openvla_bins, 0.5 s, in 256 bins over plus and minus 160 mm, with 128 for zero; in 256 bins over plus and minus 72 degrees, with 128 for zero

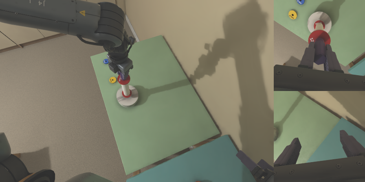R 442 264 476, -1 -27 96, 91 40 12, 94. L -66 -80 575, 0 36 93, 74 63 -24, 25. Base. Head 19 69. Camera 855, 0 -36 -93

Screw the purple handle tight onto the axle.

128 128 128 128 128 128 255 128 128 128 127 165 224 4 128 128 128 128 128
